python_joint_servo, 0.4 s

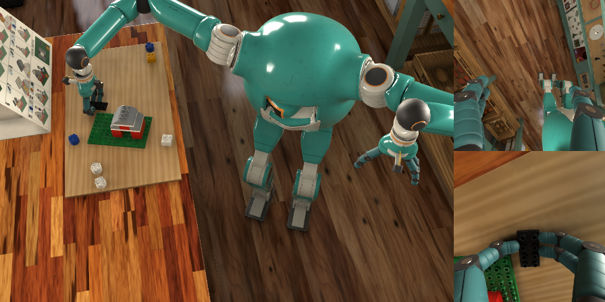R joints -47 75 65 97 95 -83 155, 230 -661 809, -1 0 -100, -99 -15 0, 26, tips 0 -23 128, 12 20 130, -12 20 130. L joints 105 95 -33 121 -58 115 -27, 371 296 1032, 1 0 -100, 0 -100 0, 126, tips 0 75 145, 12 -74 147, -12 -74 147. Torso joints 348. Base. Camera 1152 112 2158, -53 -17 -83, -29 96 -1
right.servo_j([-0.817, 1.305, 1.140, 1.692, 1.664, -1.455, 2.698])
right.gripper.move(0.026)
right.move_thumb(0.000, -0.023, 0.128)
right.move_index(0.012, 0.020, 0.130)
right.move_middle(-0.012, 0.020, 0.130)
left.servo_j([1.831, 1.651, -0.571, 2.108, -1.017, 2.010, -0.472])
left.gripper.move(0.126)
left.move_thumb(0.000, 0.075, 0.145)
left.move_index(0.012, -0.074, 0.147)
left.move_middle(-0.012, -0.074, 0.147)
torso.move(0.348)
base.move(0.000, 0.000, 0.000)

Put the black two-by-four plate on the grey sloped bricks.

right.servo_j([-0.828, 1.303, 1.193, 1.691, 1.674, -1.499, 2.697])
right.gripper.move(0.011)
right.move_thumb(0.000, -0.018, 0.127)
right.move_index(0.012, 0.015, 0.129)
right.move_middle(-0.012, 0.014, 0.128)
